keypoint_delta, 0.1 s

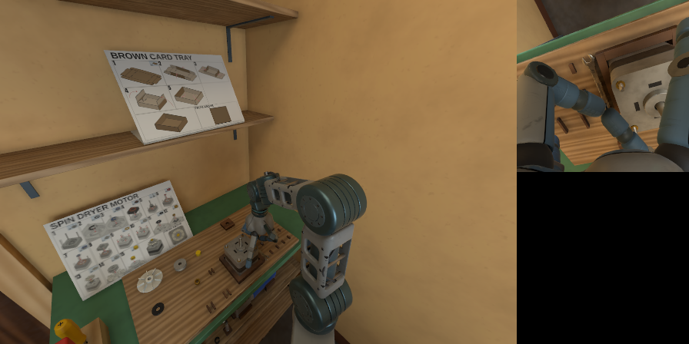R 4 612 501, -1 100 2, -93 -1 36, 2, tips 0 -10 127, 109 0 150, 0 11 128, -108 0 151. Base. Camera 731, 0 50 87, 100 0 0

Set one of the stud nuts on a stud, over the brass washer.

R486492483495500495505500496t500501499i499500500m500497497r501500501 B500500500
